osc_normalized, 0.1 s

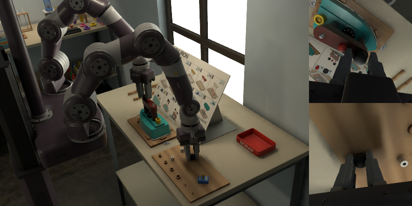R 399 -305 843, 0 0 -100, -97 26 0, 23. L 368 1 975, 0 0 -100, -38 93 0, 33. Base. Camera -113 -1151 1664, 36 79 -51, 88 -46 -10

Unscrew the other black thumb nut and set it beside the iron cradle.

[0.000, 0.000, 0.000, 0.000, 0.000, 0.000, 0.07, 0.000, 0.000, 0.000, 0.000, 0.000, 0.000, 1.00, 0.000, 0.000, 0.000]
